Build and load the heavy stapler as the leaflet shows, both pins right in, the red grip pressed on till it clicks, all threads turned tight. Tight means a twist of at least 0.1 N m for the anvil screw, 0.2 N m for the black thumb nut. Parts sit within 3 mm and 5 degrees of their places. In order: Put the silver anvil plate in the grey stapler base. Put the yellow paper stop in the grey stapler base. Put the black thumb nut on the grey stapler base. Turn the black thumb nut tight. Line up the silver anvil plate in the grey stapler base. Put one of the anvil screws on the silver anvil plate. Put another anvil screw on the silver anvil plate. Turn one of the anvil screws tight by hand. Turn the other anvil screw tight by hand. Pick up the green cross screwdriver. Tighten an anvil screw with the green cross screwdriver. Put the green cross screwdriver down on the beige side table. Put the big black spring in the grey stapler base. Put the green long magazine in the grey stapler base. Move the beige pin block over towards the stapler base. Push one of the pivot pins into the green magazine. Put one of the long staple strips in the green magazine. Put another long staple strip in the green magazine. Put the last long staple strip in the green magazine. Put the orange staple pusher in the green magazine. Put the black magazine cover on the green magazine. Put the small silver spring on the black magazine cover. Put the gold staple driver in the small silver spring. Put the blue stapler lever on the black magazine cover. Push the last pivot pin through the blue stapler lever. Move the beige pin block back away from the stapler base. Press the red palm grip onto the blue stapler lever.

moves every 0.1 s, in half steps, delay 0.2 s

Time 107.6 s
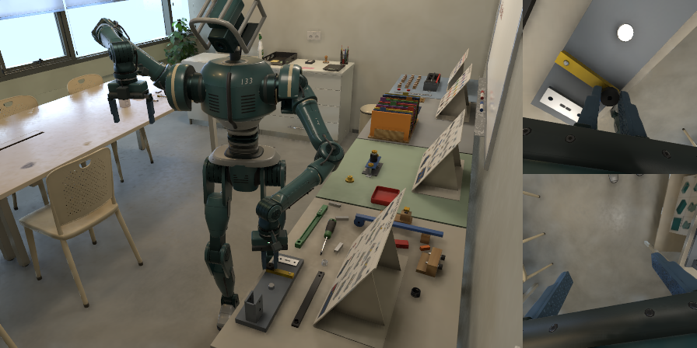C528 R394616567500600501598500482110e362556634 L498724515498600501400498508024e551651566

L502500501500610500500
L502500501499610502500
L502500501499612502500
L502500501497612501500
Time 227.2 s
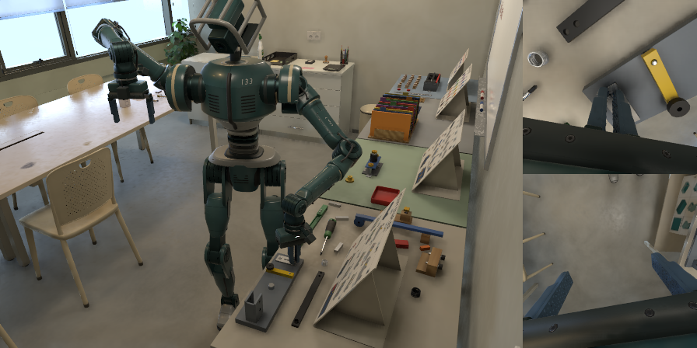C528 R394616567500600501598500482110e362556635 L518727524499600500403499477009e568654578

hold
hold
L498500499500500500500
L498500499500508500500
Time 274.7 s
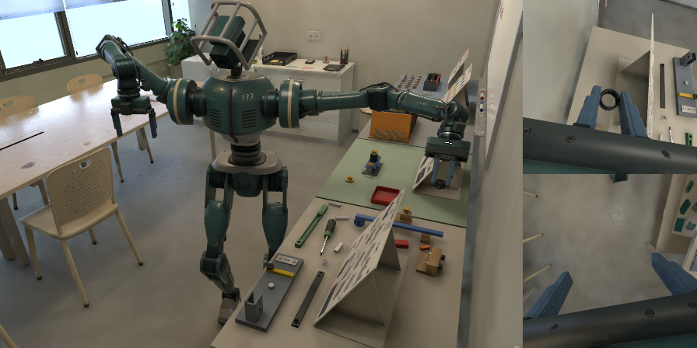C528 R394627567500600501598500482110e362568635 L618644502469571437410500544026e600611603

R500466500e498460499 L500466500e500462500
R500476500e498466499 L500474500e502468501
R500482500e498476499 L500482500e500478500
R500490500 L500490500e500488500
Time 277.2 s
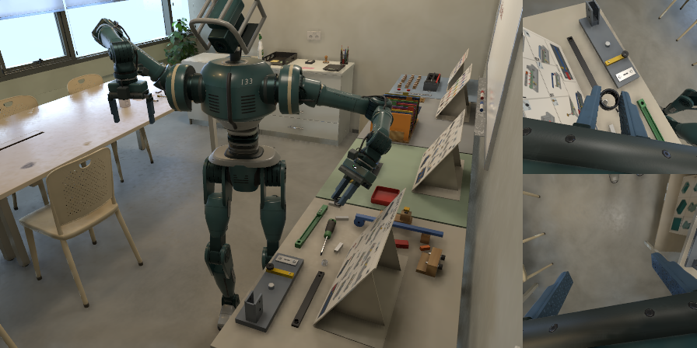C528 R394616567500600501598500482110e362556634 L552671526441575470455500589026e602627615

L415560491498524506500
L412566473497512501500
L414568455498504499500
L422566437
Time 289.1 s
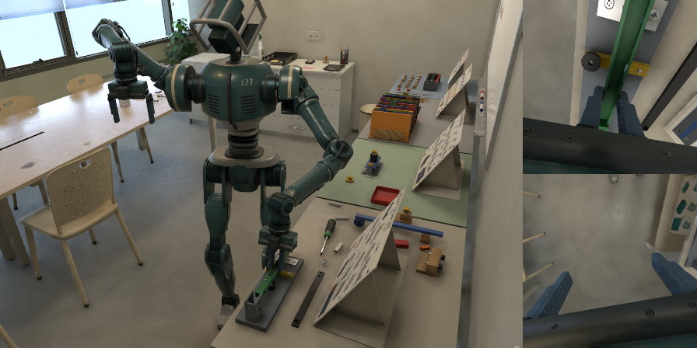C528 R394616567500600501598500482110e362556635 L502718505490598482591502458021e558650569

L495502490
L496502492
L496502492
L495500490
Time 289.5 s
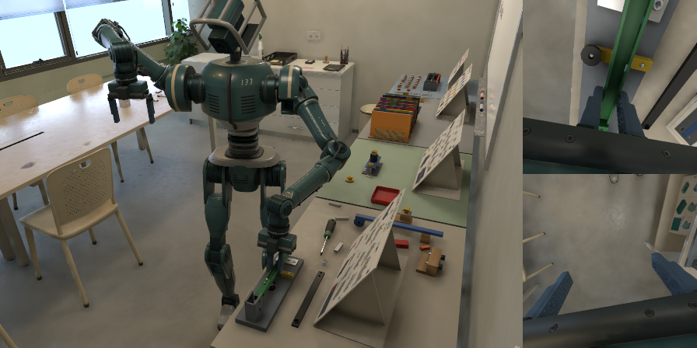C528 R394616567500600501598500482110e362556635 L501719503490598482591502459021e556650568

L500498500
hold
hold
hold
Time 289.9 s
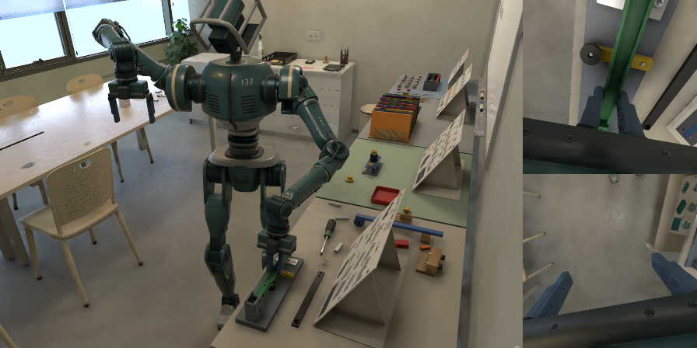C528 R394616567500600501598500482110e362556635 L501719502490598482591502458021e555650567

hold
hold
L503496505
L503494509
L506494513500498500500
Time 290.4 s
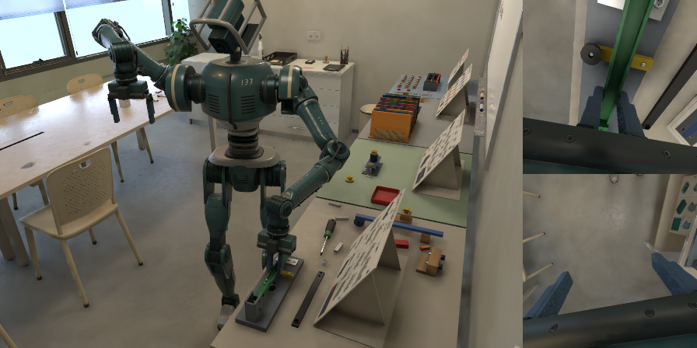C528 R394616567500600501598500482110e362556635 L501719502490598482591502459021e556650567

L505494512
hold
L501500503
hold
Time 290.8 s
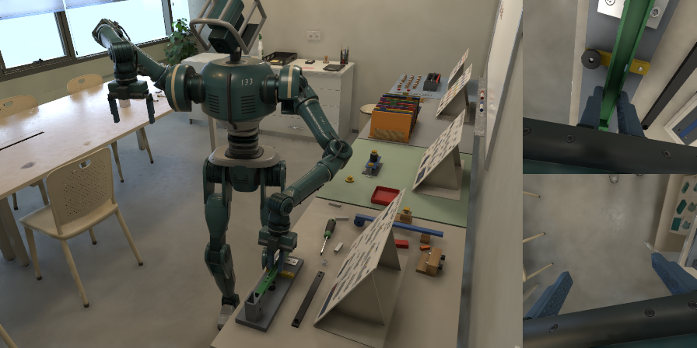C528 R394616567500600501598500482110e362556635 L502718504490598482591502459021e558650568

hold
hold
L499500496501500498500
L498502493503500497500
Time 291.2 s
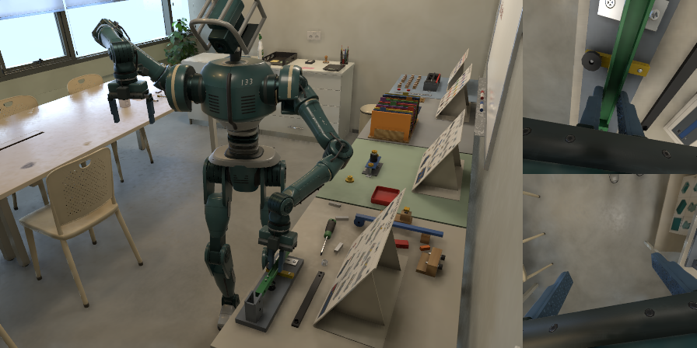C528 R394616567500600501598500482110e362556635 L502718505490598482591502459021e558650569

L496504492
L495504490
L495502490
L495502490
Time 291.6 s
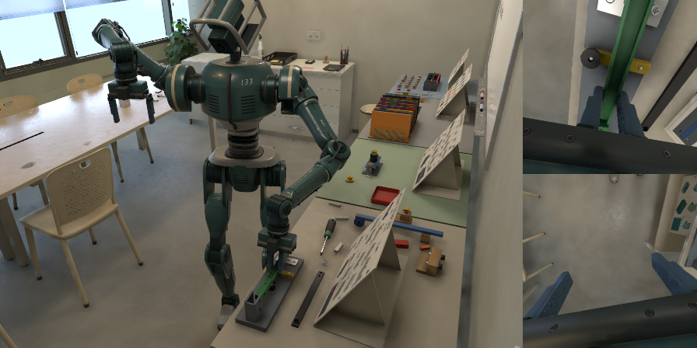C528 R394616567500600501598500482110e362556635 L502719503492598483591501459021e556650567

L495502490
L495502490
L495500490
L497500491
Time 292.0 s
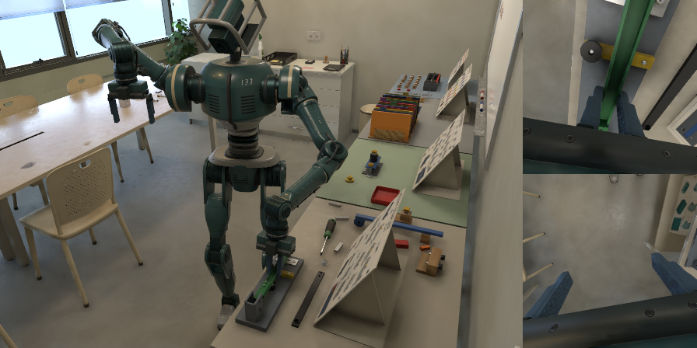C528 R394616567500600501598500482110e362556635 L501720501491598483591501459021e554650566

L495502490
L495502490
L495502490
L495500490
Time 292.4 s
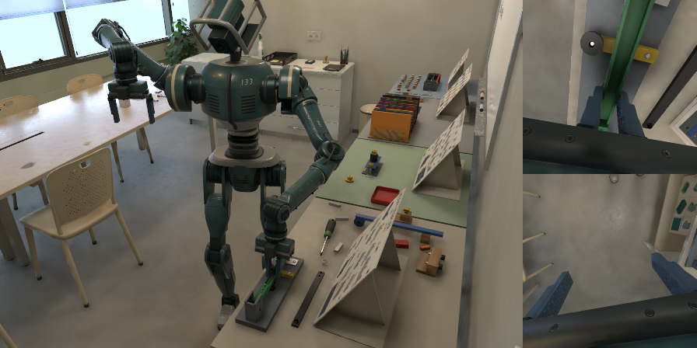C528 R394616567500600501598500482110e362556635 L499720499491598483591501459021e551650565

L495500490
L497500491
L497500491
L495500490
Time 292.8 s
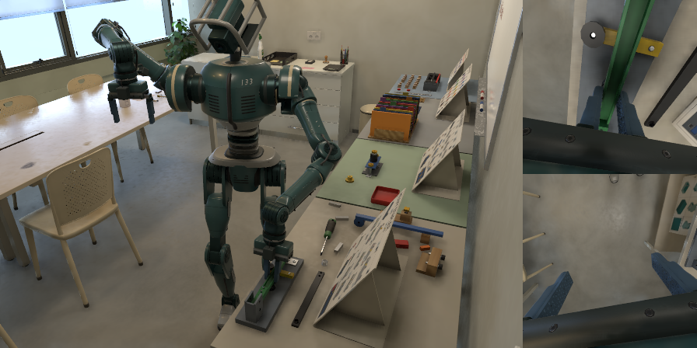C528 R394616567500600501598500482110e362556635 L498721497491598483591501459021e548650564

L496500492
L498500493
L497500495
L497500495
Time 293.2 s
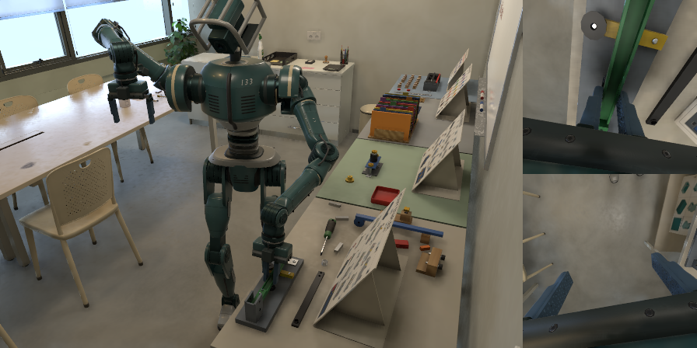C528 R394616567500600501598500482110e362556635 L498721495491598483591501459021e546649563

L497498495
L497498495
L499500496
L497500495
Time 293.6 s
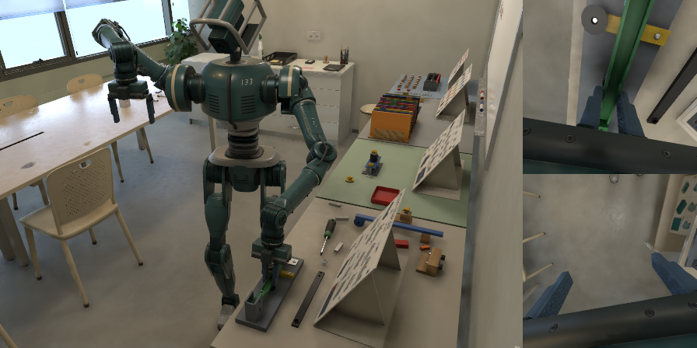C528 R394616567500600501598500482110e362556635 L497721494491598483591501459021e544649563

L497498495
L500498500
hold
hold
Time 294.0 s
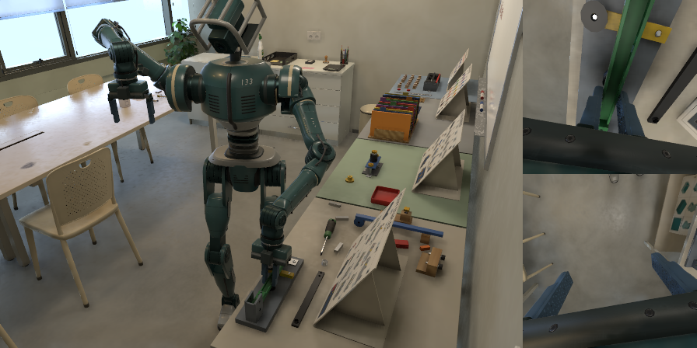C528 R394616567500600501598500482110e362556635 L497721493492598484591501459021e543649562

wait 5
L501502503499500502500
L501504503
hold
L500504500
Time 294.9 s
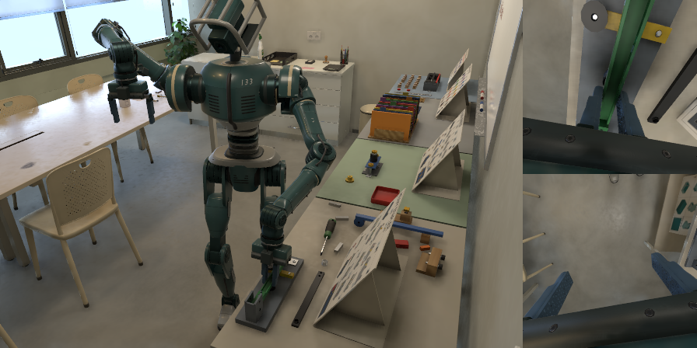C528 R394616567500600501598500482110e362556635 L497721493491598483591501459021e544649563

L500506500
hold
hold
hold
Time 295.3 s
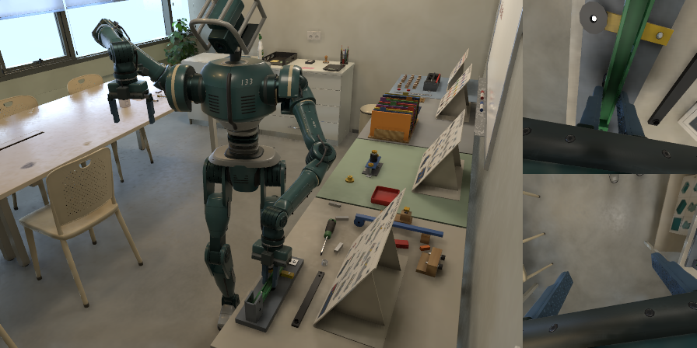C528 R394616567500600501598500482110e362556635 L497723493491598483591502459021e543650563

hold
hold
hold
L502500501
hold
hold
L500500500500498500511
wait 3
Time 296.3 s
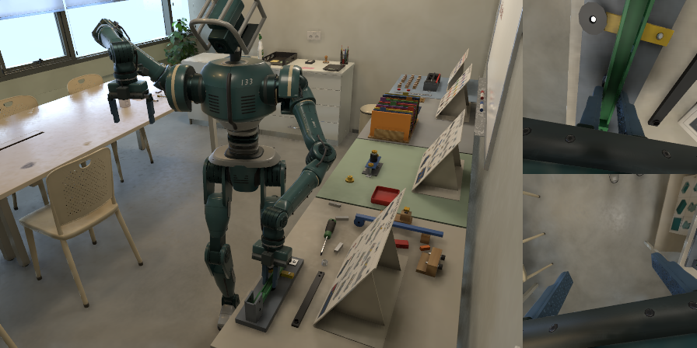C528 R394616567500600501598500482110e362556635 L497723493490598483591502459022e543650563

hold
hold
L503472505500500500516
L508442513
L520418534
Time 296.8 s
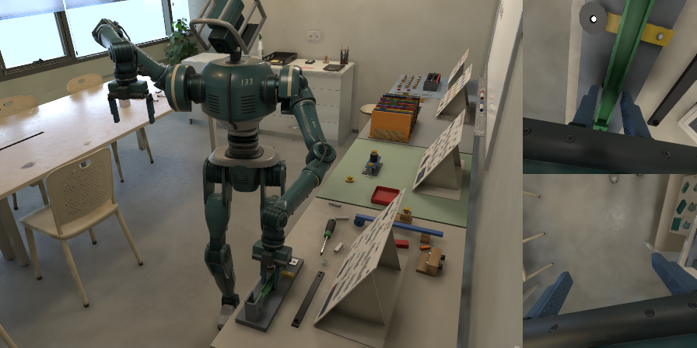C528 R394616567500600501598500482110e362556635 L497722494491598483592502460032e543650563

L530406556
L537402567
L539402567
L539404567
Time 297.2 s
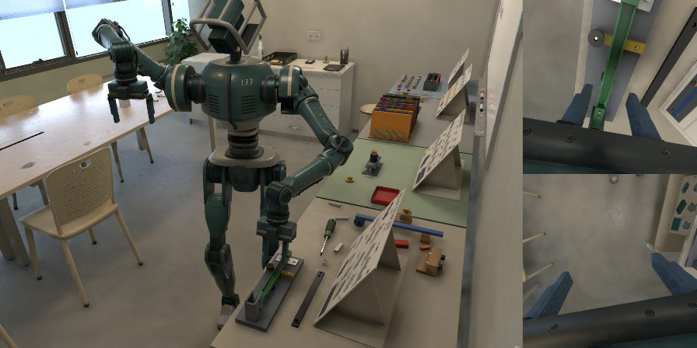C528 R394616567500600501598500482110e362556635 L501706500491598482592501460048e558644565

L536410564
L528428549
L520452534
L509476518
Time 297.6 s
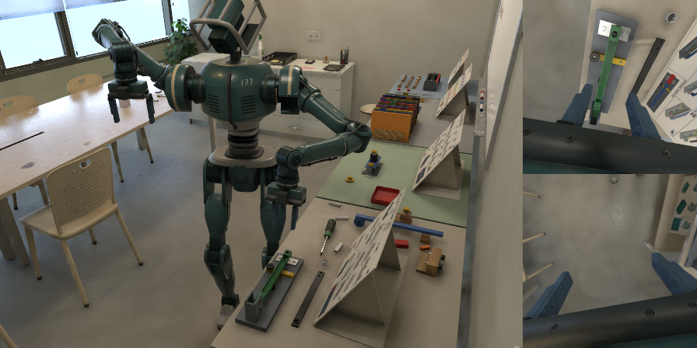C528 R394616567500600501598500482110e362556635 L509685515491598482592501460048e574636571

L503492505
hold
hold
B501500500
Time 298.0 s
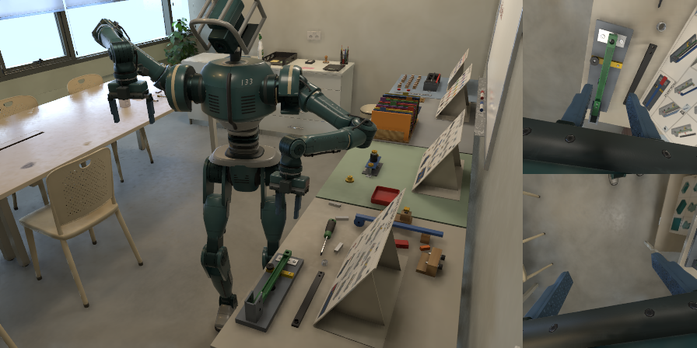C528 R394616567500600501598500482110e362556635 L512678520490598482591502460048e578633574

B509497499
B523492498
B537487498
B545485498
B546485497
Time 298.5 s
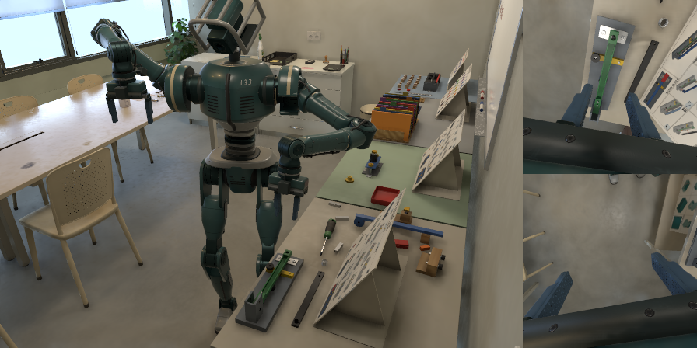C528 R393615566500600501598500482110e360556631 L511678518490598482591502459048e575633569

B539487497
B525492498
B509497499
hold
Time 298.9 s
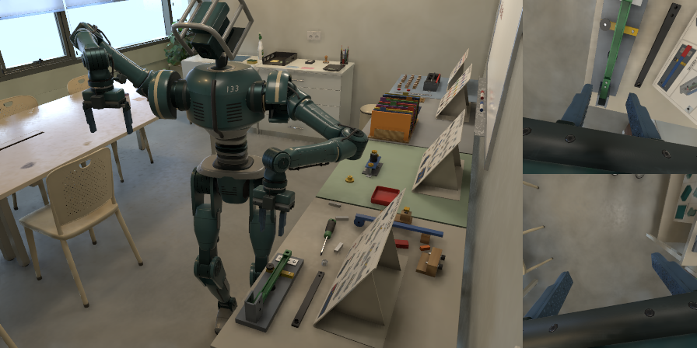C528 R381616546500600501598500481110e350556614 L499679497490598483591502459048e565633551

hold
hold
hold
hold
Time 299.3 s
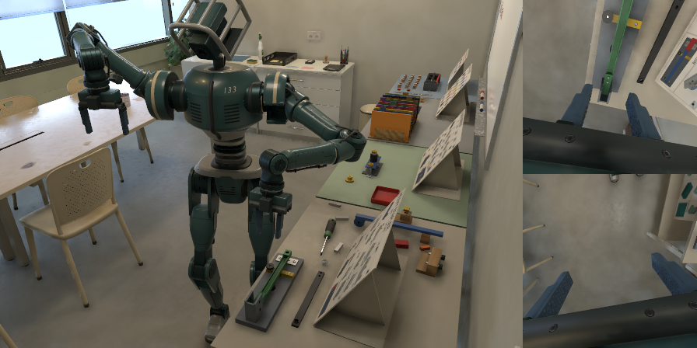C528 R380616545500600501598500481110e349556612 L497678496490598483591502458048e564633548

hold
hold
hold
hold
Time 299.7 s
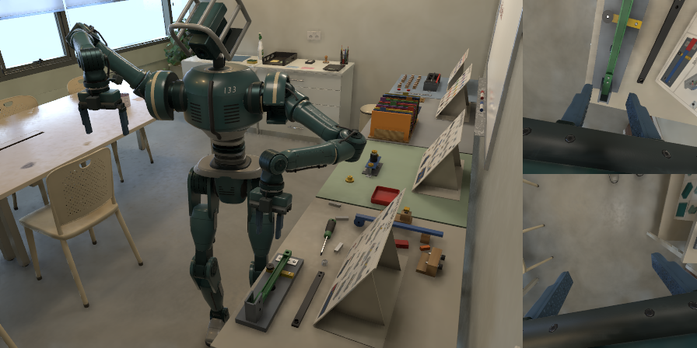C528 R380616544500600501598500481110e349556612 L497678495490598483591502458048e564633548

R500508500e500508500 L500508500e500508500
R500520500e500522500 L500520500e500522500
R500534500e500534500 L500534500e500534500
R500544500e500540500 L500544500e500540500
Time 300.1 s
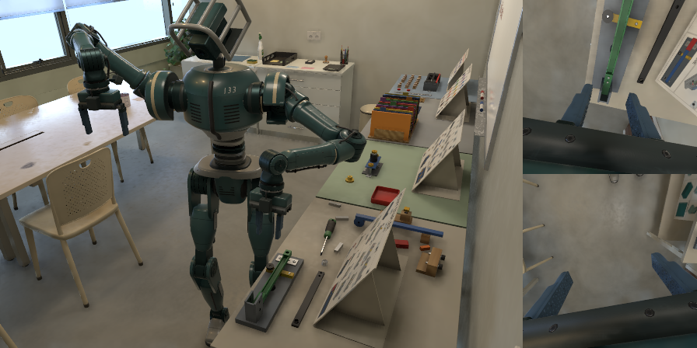C528 R379616544500600501598500481110e349557612 L497679495490598483591502458048e564634548

R500554500e498544499 L500554500e499546502
R500548500e498544499 L500548500e499544502
R500540500e500542500 L500540500e500540500
R500540500e500542500 L500540500e500540500
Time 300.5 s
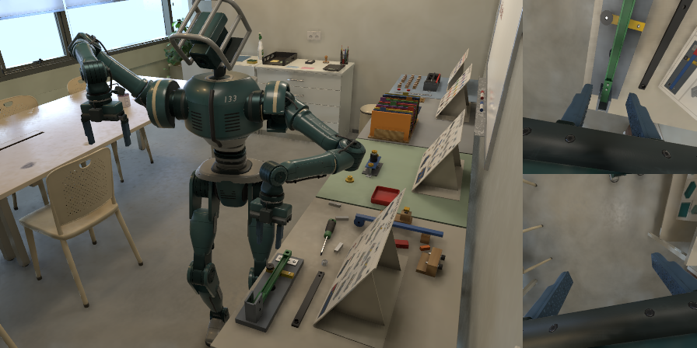C528 R380626544500600501598500481110e348565612 L497689495490598483591502459048e564643549

R500542500e500542500 L500542500e500542500
R500540500e500540500 L500540500e500542500
R500538500e500538500 L500538500e500540500
R500538500e500538500 L500540500e500538500
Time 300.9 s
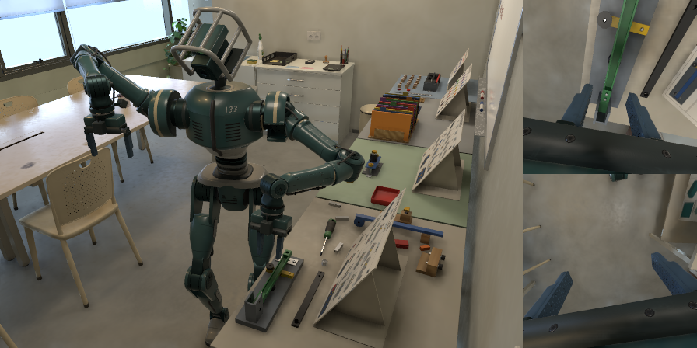C528 R380634544500600501598500481110e348575612 L497697495490598483591502458048e564652549

R500538500e500540500 L500540500e500538500
R500540500e500540500 L500540500e500540500
R500538500e500540500 L500538500e500540500
R500530500e502538501 L500530500e501536498
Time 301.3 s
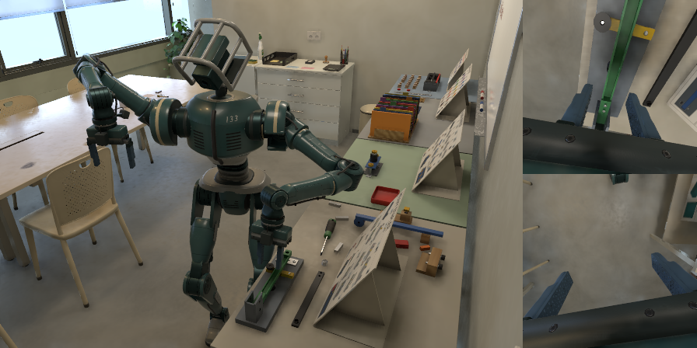C528 R380644544500600501598500481110e348583612 L497707495490598483591502458048e564661549

R501516498e504526501 L500516500e501526498
hold
hold
R499502502
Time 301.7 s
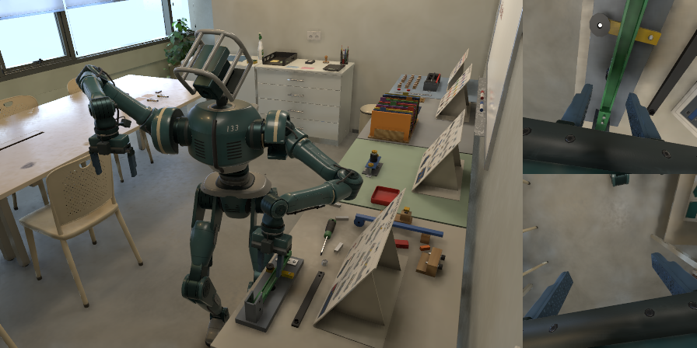C528 R379651544500600501598500481110e349591612 L497713495490598483591502458048e564668548

hold
hold
L520498521501486503500
L543496543503468505500
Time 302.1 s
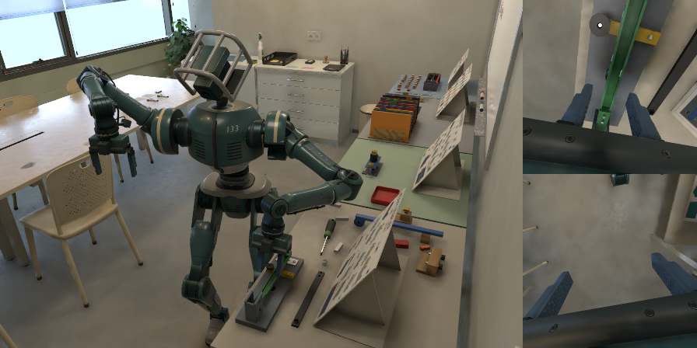C528 R379651544500600501598500481110e349591612 L497713495490598483591502458048e564668548

L565492565503452509500
L581492581505442512500
L589490590506438513500
L589490590506436513500
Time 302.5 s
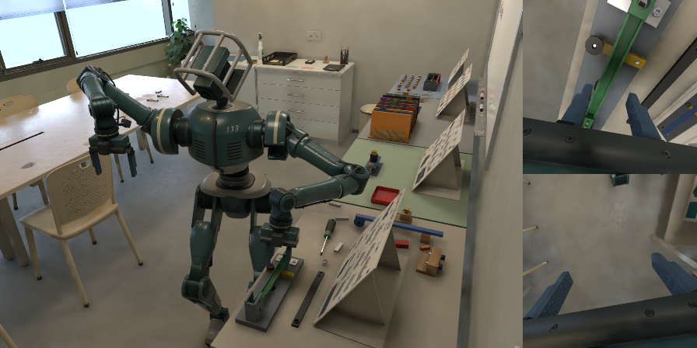C528 R379651544500600501598500481110e349591612 L506712504490598482598506479048e573666557

L589490590506436513500
L589490590506436513500
L589490590508436513500
L589490590508436513500e494382635
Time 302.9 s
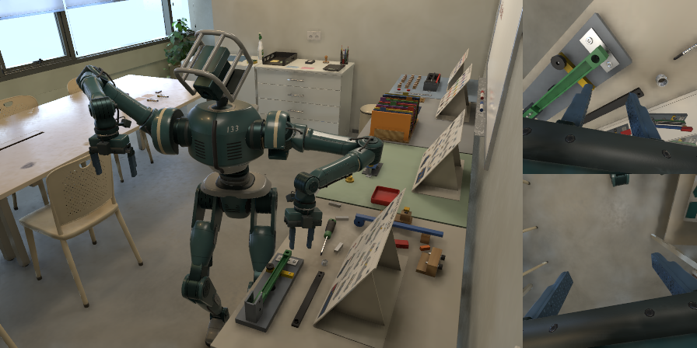C528 R380651544500600501598500481110e349591612 L523710521490598481597514521048e589649582

L591488589506436515500e473398641
L592488587506436515500e458416634
L595490583508432513500e449436618
L598494574508430515500
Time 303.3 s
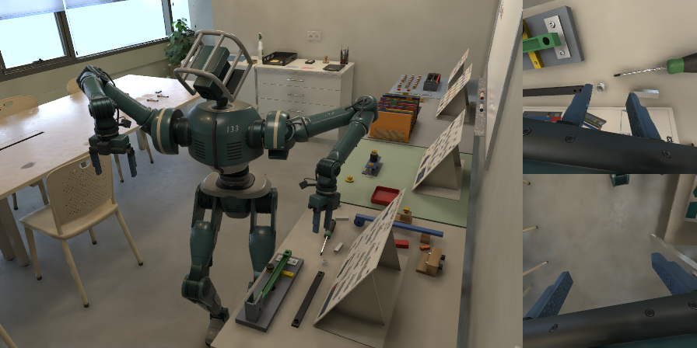C528 R379651544500600501598500481110e349591612 L545708543489597480569522569048e588623612

L604496563508430515500
L611498553508432515500
L616502538506444513500
L621504523506456508500
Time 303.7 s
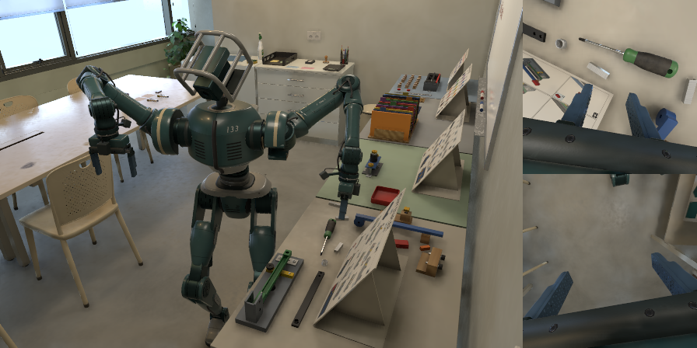C528 R379651544500600501598500481110e349591612 L567706560488597479521523595048e577612635

L625508505506462508500e523530488
L624510488506462508500e535540469
L623512471506462506500
L619514459506460506500
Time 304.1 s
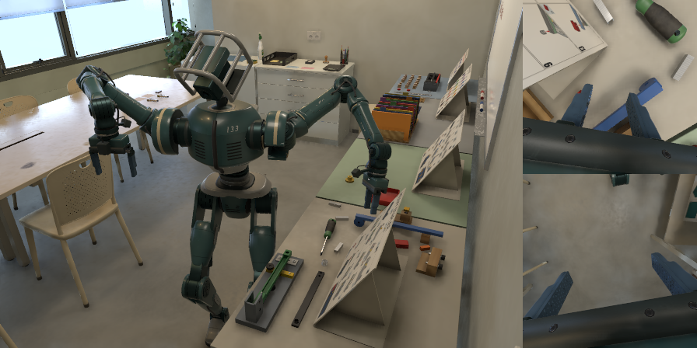C528 R379651544500600501598500481110e349591612 L594707565487597478483519597048e577616639

L612512442506456508500
L602512426505452510500
L577510405505450510500
L554506387508450509500
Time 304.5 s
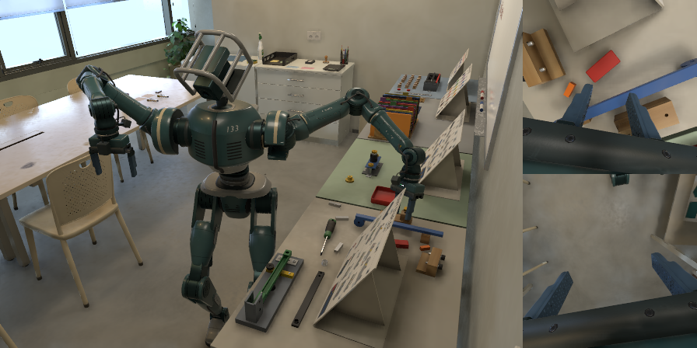C528 R379651544500600501598500481110e349591612 L620709557487597478452513587048e586625625

L531502378508450509500
L516506381506454508500
L506520416504468506500
L502532456501484503500
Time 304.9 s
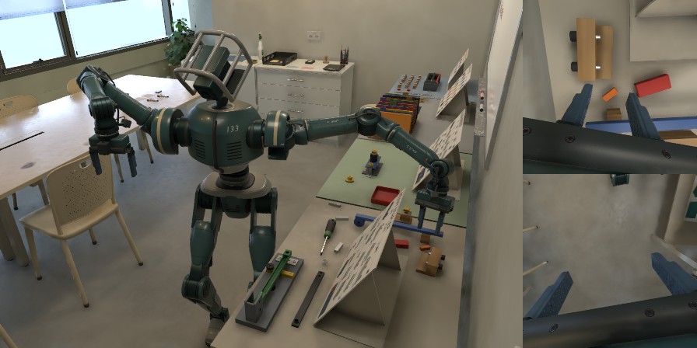C528 R379651544500600501598500481110e349591612 L633710535487597478422504563048e591636600

L500524481500494500500
hold
hold
hold
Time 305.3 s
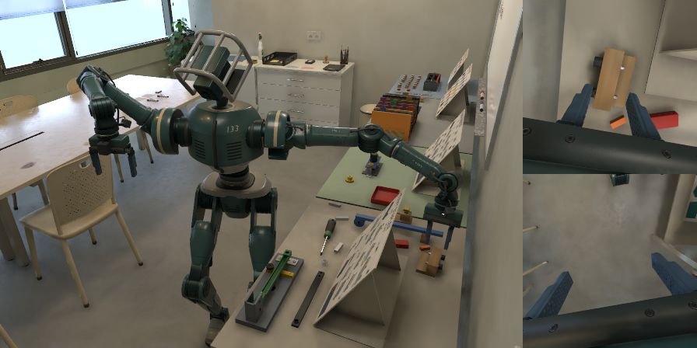C528 R380651544500600501598500481110e349591612 L634715523487597477413500550048e590645588

L497518491
L494536479
L494542479502502501500
L495536488
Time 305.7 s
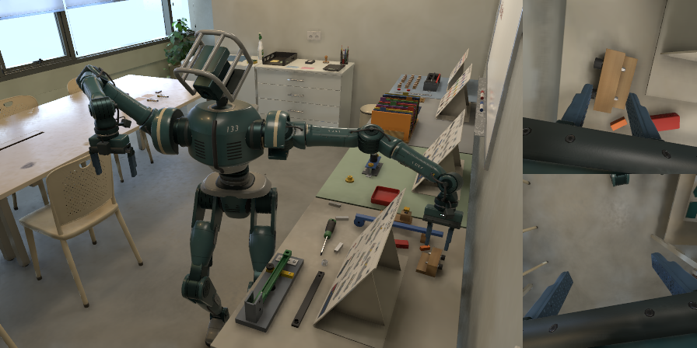C528 R379651544500600501598500481110e349591612 L634716522487597477413500550048e590646587

L497530495
L500526500
hold
L500504500
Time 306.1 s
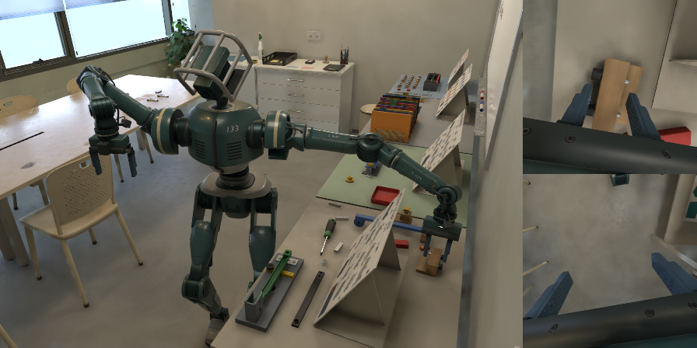C528 R379651544500600501598500481110e349591612 L633724519486597478414499550048e588651582

hold
L500500500500500500473
hold
hold
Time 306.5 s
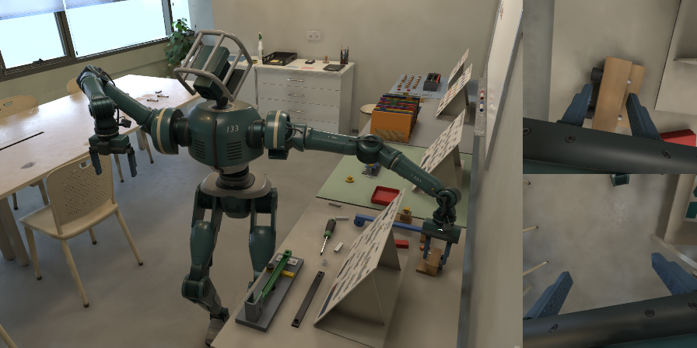C528 R379651544500600501598500481110e349591612 L633727519486597478414499550048e588652581

hold
hold
hold
hold
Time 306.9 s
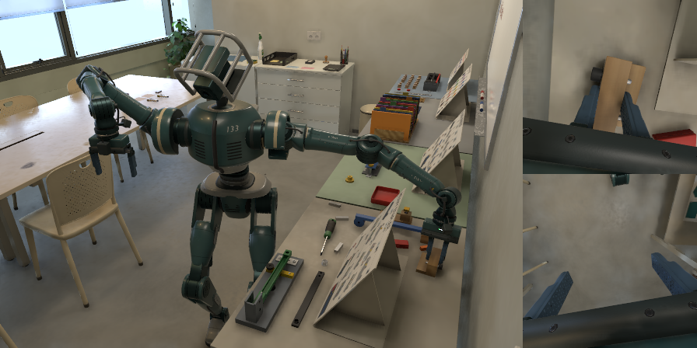C528 R379651544500600501598500481110e349591612 L633727519486597478414499550029e588652581

hold
L500480500
L500456500
L500434500
L499426502
L499438502
